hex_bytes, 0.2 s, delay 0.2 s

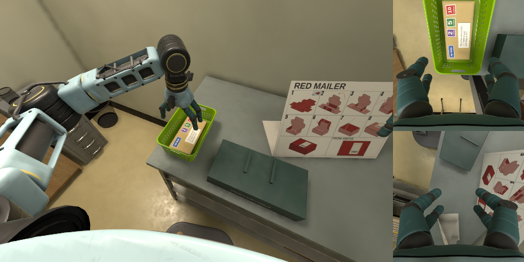R 410 266 148, 0 100 0, 3 0 100, 60, tips 19 -38 131, 19 38 131, -19 38 131, -19 -38 131. L -52 412 352, 0 100 1, 92 0 -40, 108, tips 19 62 131, 19 -62 131, -19 -62 131, -19 62 131. Base. Head 10 54. Camera 1395, 0 81 58, 100 0 0

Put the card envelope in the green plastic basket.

80080080080080080075D80080080080080080080080080080080080080680180280080080008E800800800800800800800800800800800800800800800800800
